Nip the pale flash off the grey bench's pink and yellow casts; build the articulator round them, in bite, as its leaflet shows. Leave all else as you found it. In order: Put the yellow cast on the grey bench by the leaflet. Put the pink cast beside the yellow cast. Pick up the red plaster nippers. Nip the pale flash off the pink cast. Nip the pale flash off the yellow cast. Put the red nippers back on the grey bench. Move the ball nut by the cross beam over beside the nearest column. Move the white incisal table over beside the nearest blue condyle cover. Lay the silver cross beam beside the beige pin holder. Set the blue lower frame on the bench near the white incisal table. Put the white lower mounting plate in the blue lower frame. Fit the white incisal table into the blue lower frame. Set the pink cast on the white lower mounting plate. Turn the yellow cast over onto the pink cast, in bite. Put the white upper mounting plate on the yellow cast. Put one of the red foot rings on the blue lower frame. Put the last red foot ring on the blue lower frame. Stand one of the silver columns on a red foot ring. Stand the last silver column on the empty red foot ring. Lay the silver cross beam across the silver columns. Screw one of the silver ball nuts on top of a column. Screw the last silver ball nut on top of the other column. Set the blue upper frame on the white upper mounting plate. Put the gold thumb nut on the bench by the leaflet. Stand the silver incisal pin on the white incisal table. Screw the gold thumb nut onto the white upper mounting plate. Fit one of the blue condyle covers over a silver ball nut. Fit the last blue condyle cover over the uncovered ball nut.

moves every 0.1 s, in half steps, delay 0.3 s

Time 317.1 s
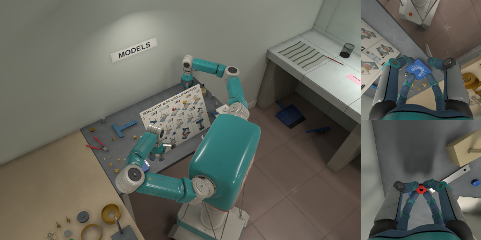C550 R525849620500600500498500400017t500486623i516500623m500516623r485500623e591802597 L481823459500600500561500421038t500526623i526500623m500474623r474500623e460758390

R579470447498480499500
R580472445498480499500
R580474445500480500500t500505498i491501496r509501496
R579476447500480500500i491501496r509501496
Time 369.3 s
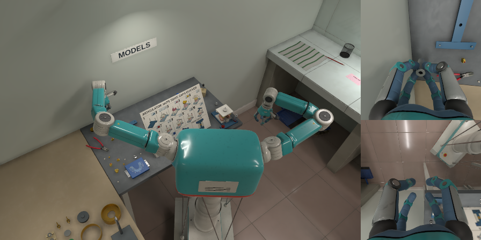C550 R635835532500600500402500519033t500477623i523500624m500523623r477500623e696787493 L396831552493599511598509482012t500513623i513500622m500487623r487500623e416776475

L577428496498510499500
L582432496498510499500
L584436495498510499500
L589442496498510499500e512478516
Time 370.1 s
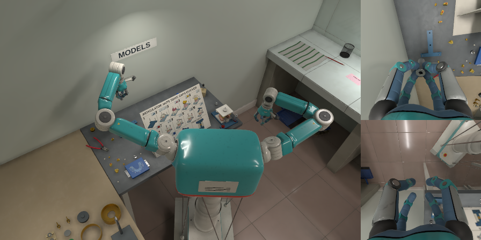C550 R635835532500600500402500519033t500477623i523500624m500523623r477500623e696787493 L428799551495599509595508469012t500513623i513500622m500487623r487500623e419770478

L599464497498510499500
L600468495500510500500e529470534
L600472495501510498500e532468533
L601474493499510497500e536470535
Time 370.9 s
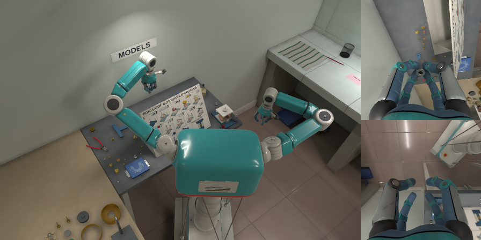C550 R635835532500600500402500519033t500477623i523500624m500523623r477500623e696787493 L473784549497600508589506455012t500513623i513500622m500487623r487500623e432757494

L603492494498510499500e556474539
L603496494498510499500e561476539
L605502495501510498500
L603506494501508498500
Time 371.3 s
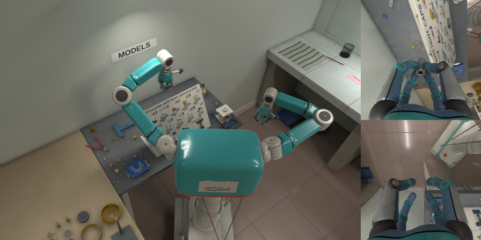C550 R635835532500600500402500519033t500477623i523500624m500523623r477500623e696787493 L494782548498600508586506449012t500513622i513500622m500487623r487500623e440752501

L603508494499508497500
L603514494499510497500t500489494i485501492r516501491
L601520493501510498500i485501492r516501491e575490529
L600524492500510500500i485501492r516501491e578492524
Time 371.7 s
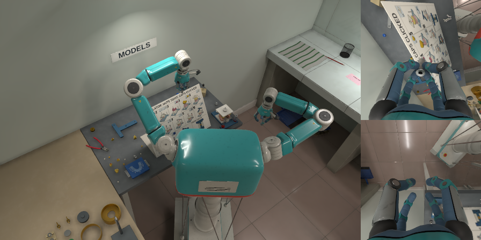C550 R635835532500600500402500519033t500477623i523500624m500523623r477500623e696787493 L516782547499600508582505443012t500513622i513500622m500487623r487500623e454748510

L600528492500510500500i485501492r516501491
L597536493499510497500i485501492r516501491
L594542494499510497500i485501492r516501491
L590548494i485501492r516501491
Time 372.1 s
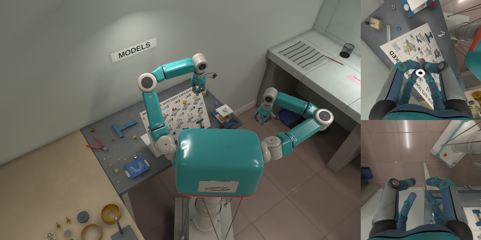C550 R635835532500600500402500519033t500477623i523500624m500523623r477500623e696787493 L539787545500600507578504437012t500513622i513500622m500487623r487500623e471746517

L585556494i485501492r516501491
L578566494i485501492r516501491e570522513
L571572495i485501492r516501491
L560580494i485501492r516501491
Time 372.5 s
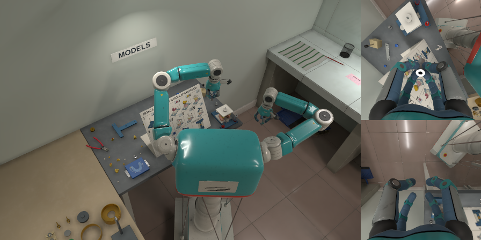C550 R635835532500600500402500519033t500477623i523500624m500523623r477500623e696787493 L560797544501600506573503432012t500513622i513500622m500487623r487500623e489749522

L548586494i485502492r516501491
L531582496i485502492r516502491
L520570497i485502492r516502491
L511554497i485502492r516502491
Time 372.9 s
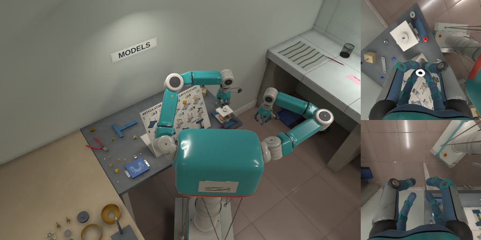C550 R635835532500600500402500519033t500477623i523500624m500523623r477500623e696787493 L575813543501600506574503432012t500513622i513500622m500487623r487500623e503755525

L504538497i485502492r516502491
L500522500i485502492r516502491
L499512497i485502492r516502491
L499504497502502501500i485502492r516502491
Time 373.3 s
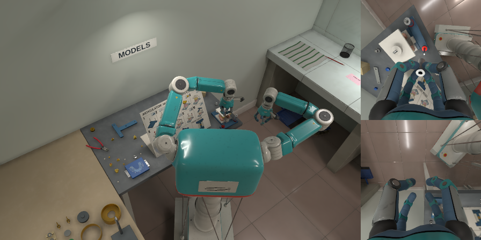C550 R635835532500600500402500519033t500477623i523500624m500523623r477500623e696787493 L581829543502600506574503432012t500513622i513500622m500487623r487500623e509763528

Li485502492r516502491
Li485502492r516502491
Li485502492r516502491
Li485502492r516502491
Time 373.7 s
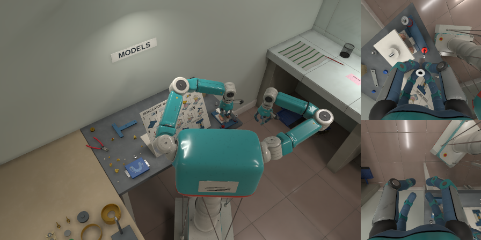C550 R635835532500600500402500519033t500477623i523500624m500523623r477500623e696787493 L581833543502600507573503432012t500513622i513500622m500487623r487500623e509765529

Li485502492r516502491
Li485502492r516502491
Li485502492r516502491
Li485502492r516502491
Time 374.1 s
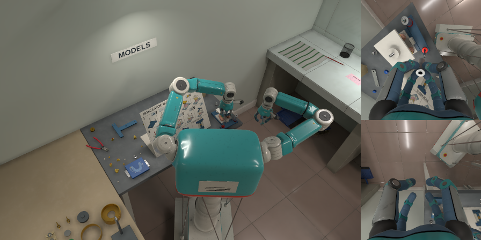C550 R635835532500600500402500519033t500477623i523500624m500523623r477500623e696787493 L580833543501600507573504432012t500513622i513500622m500487623r487500623e509765529

L503502495499500502500i485502492r516502491
L507506490500500504500i485502492r516502491
L507514490502500505500i485502492r516502491
L506516494t500490495i485502492r516502491
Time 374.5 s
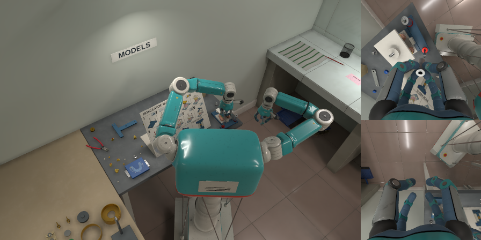C550 R635835532500600500402500519033t500477623i523500624m500523623r477500623e696787493 L580833543501600507573504432012t500513622i513500622m500487623r487500623e509765529

L503516495i485502492r516502491
L501514498i485502492r516502491
L500508500t500489494i485502492r516502491
L500504500i485502492r516502491
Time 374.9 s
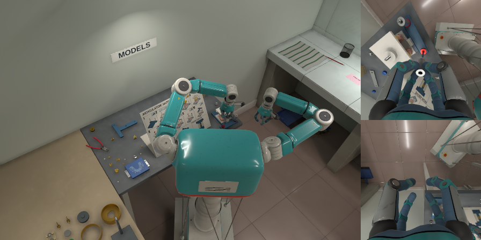C550 R635835532500600500402500519033t500477623i523500624m500523623r477500623e696787493 L582836541499600507573506432012t500513622i513500622m500487623r487500623e512766529

Li485502492r516502491
Li485502492r516502491
L499498497i485502492r516502491
Li485502492r516502491
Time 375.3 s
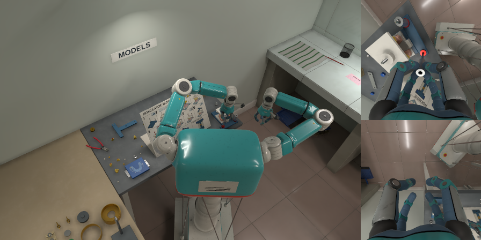C550 R635835532500600500402500519033t500477623i523500624m500523623r477500623e696787493 L582839541499600507573506432012t500513622i513500622m500487623r487500623e512767529

L501500498i485502492r516502491
L501512498i485502492r516502491
L500528500i485502492r516502491e508510502
L500540500i485502492r516502491
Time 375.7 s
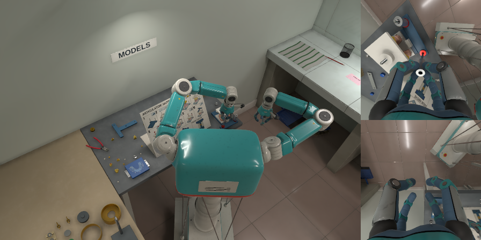C550 R635835532500600500402500519033t500477623i523500624m500523623r477500623e696787493 L582839541499600507573506432012t500513622i513500622m500487623r487500623e512767529

L501544498i485502492r516502491
L501540498i485502492r516502491
L501530498500500500500i485502492r516502490
L501518498i486502492r516502490
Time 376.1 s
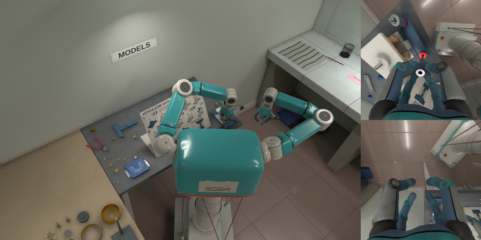C550 R635835532500600500402500519033t500477623i523500624m500523623r477500623e696787493 L582845541499600507573506432012t500513622i513500622m500487623r487500623e513769530

L501508498i486502492r516502491
L501502498i486502492r516502491
Li486502492r516502491
Li486502492r516502491
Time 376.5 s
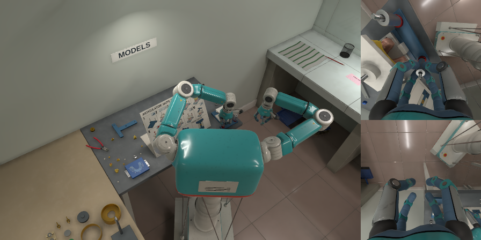C550 R635835532500600500402500519033t500477623i523500624m500523623r477500623e696787493 L582852541498600507573506432012t500513622i513500622m500487623r487500623e514773531

Li486502492r516502491
R500498500500502500500t500497500i504500500m500504500r497500500 Lt500492496i489502495m500512494r513502494
R494496511500512500500t500488500i512500500m500512500r488500500 Lt500497498i496501498m500504498r504501498
R487494525500524500500t500486500i514500500m500514500r486500500 L501496498t500501500i501500500m500499500r499500500
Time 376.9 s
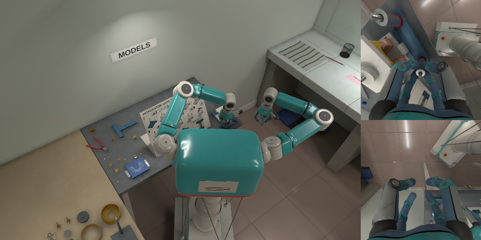C550 R635835532500600500402500519033t500477623i523500624m500523623r477500623e696787493 L582853541499600507573506432012t500513622i513500622m500487623r487500623e515774531

R480492541500538500500 Lt500502500i502500500m500498500r498500500
R475490555500552500500 L500494500t500503500i503500500m500497500r497500500
R470488564501562498500 L500480500t500504500i504500500m500496500r496500500
R465486570501566498500 L498460499t500505500i506500500m500494499r494500499
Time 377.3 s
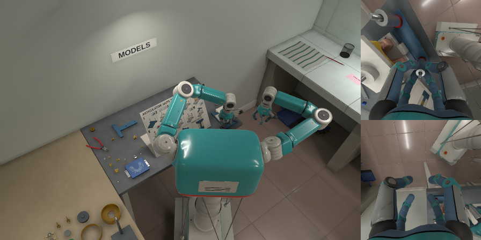C550 R633835535500600500404500528051t500467624i532500624m500532623r468500623e695788496 L582852541499600507573506432014t500514623i514500623m500486623r486500623e515774531

R464486571502568501500 L491442495t500505501m500495500r495500500
R466486572502570501500 L481430490
R466486572501570498500 L451436481
R464486571501570498500 L425448471497502501500t500501500
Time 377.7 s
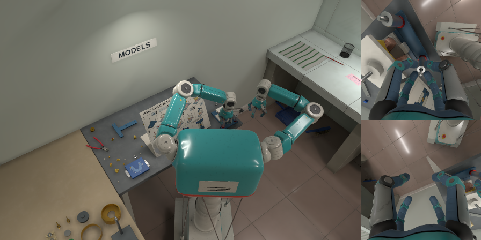C550 R627833549500600500425500566062t500462623i538500624m500537623r462500623e686789508 L582848541499600507573506432023t500518623i518500623m500482623r482500623e514772530

R462486570503570499500e441490543 L409460467496502500500e410458495
R465488570502570501500e437486541 L408466464496502500500
R467486571502570501500 L408472464496504500500
R467488571500568500500 L406474463496504500500
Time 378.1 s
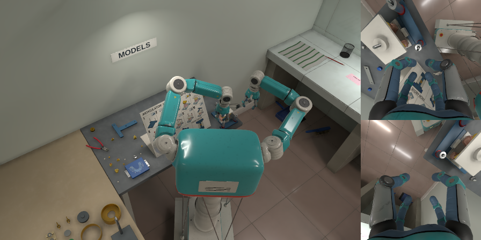C550 R619830565500600500469500595062t500462623i538500624m500537623r462500623e674789519 L572836538499600507572506431029t500521623i521500623m500479623r479500623e503763529

R468488564501562498500 L404478464496504500500
R474488552501552498500 L406482463496502500500
R482490538503538499500 L418488467496502500500e416492471
R488494527502528501500 L431494472
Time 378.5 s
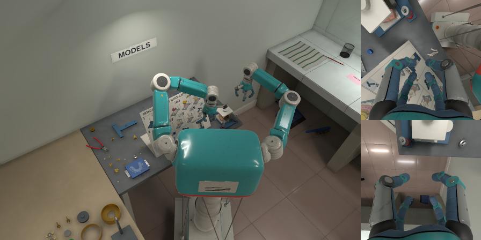C550 R612828581500600499521501598062t500462623i538500624m500537623r462500623e660787528 L552830530500600504571503429029t500522623i521500623m500479623r479500623e482756527

R493496517500518500500 L448502479497502501500
R495496509500510500500 L465506486
L480508491
L491506495
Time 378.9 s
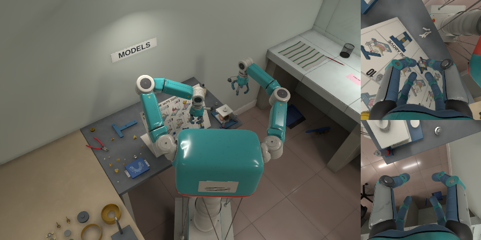C550 R607827591500600500550500586062t500462623i538500624m500538623r462500623e648786532 L533827523500600501569501428029t500522623i521500623m500479623r479500623e463755520

L498502499500500500500
hold
hold
hold
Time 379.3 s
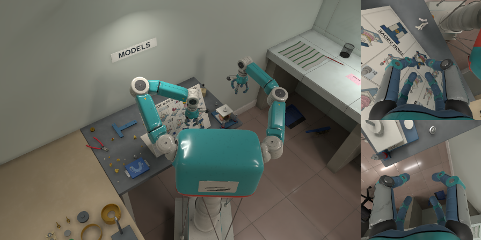C550 R607827592500600500554500584062t500462623i538500624m500538623r462500623e646786532 L528829522500600500569500428029t500522623i521500623m500479623r479500623e458756519

B500500501
B500500508
B500500522
R498496499 B500500538
R496496498 L497498496 B500502550
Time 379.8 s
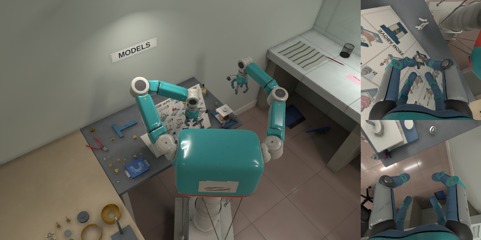C550 R606827592500600500554500584062t500462623i538500624m500538623r462500623e646786532 L528829522500600500569500427029t500522623i521500623m500479623r479500623e458756519

R496498500 B500503560
B500505567
L498498499 B500507570
B500510567
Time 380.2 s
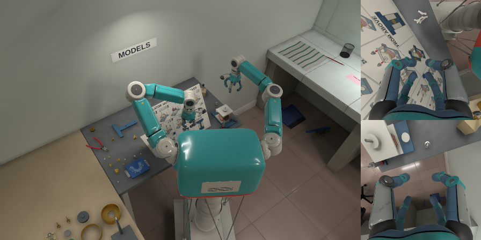C550 R593826596500600500545500589062t500462623i538500624m500538623r462500623e638786541 L522829518500600500576500435029t500522623i521500623m500479623r479500623e452756509

B500513562
B500515552
B499517538
B497520524
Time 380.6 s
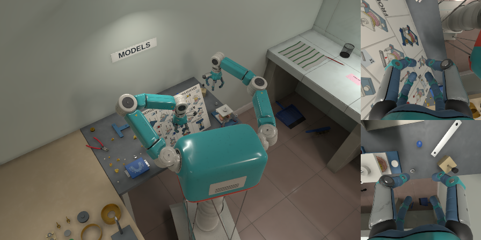C550 R563827601500600500526500597062t500462623i538500624m500538623r462500623e619786556 L510829510500600500588500452029t500522623i521500623m500479623r479500623e444756486

R504496497 B496521514
R505494496
hold
hold
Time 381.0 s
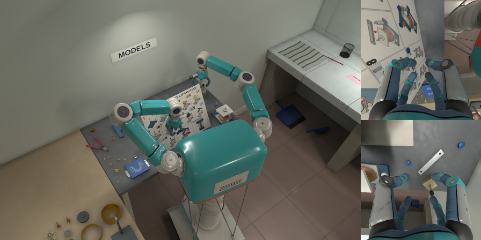C550 R544827602500600500513500599062t500462623i538500624m500538623r462500623e606786564 L503830505500600500593500463029t500522623i521500623m500479623r479500623e441756473

R501498498
hold
hold
L503496499
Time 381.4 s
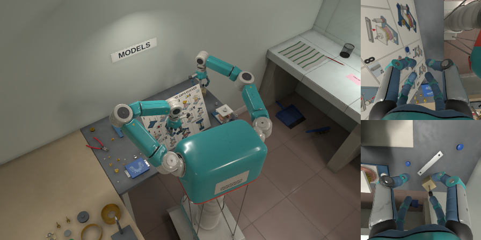C550 R543827602500600500512500599062t500462623i538500624m500538623r462500623e605786565 L503829504500600500593500464029t500522623i521500623m500479623r479500623e441756472

hold
hold
R501500498 B500500500
R499512502
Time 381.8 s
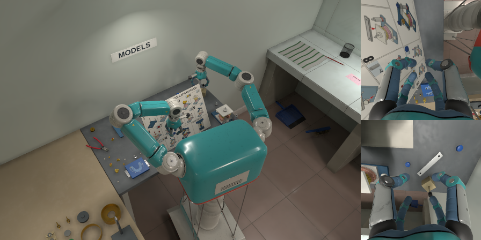C550 R543827601500600500512500599062t500462623i538500624m500538623r462500623e605786565 L503829504500600500594500465029t500522623i521500623m500479623r479500623e441756471

R494530511
R493546512500502500500
R491556513
R490566519500502500500
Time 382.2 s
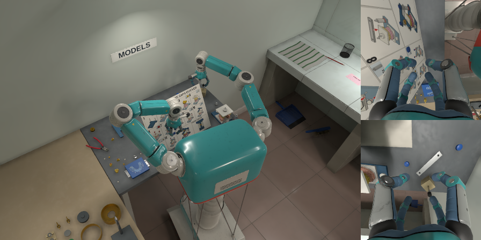C550 R542828603500600500512500599062t500462623i538500624m500538623r462500623e604786566 L502829505500600500594500465029t500522623i521500623m500479623r479500623e440756472

R490562519
R492546514
R496530507502502501500
R497518505
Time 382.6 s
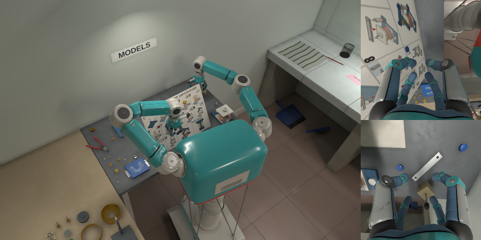C550 R540841606500600499513501599062t500462623i538500624m500538623r462500623e600793565 L503829504500600500594500465029t500522623i521500623m500479623r479500623e441756471

R498510504
hold
R501498498
hold
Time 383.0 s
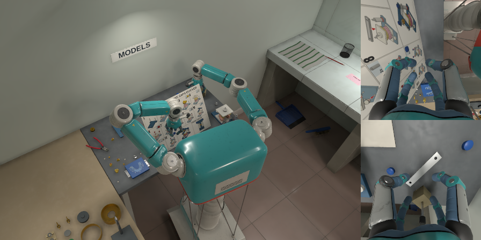C550 R539849608500600500514500599062t500462623i538500624m500538623r462500623e597798565 L503829504500600500594500465029t500522623i521500623m500479623r479500623e441756471

hold
Rt500508500i506500500m500502500r493500500
Rt500504502i507500501
Rt500505501i507500500r493500500
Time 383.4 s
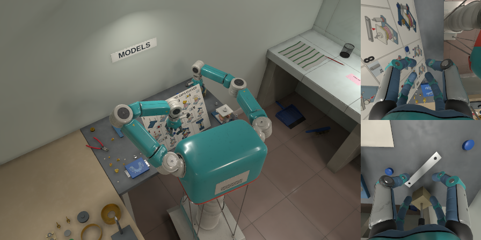C550 R539850608500600500514500599062t500462623i538500624m500538623r462500623e597798564 L503829504500600500594500465029t500522623i521500623m500479623r479500623e441756471

Rt500511497i507500500r493500500
Rt500513496i507500500r493500500
Rt500513495i507500500r493500500
Rt500512495i507500500r493500500
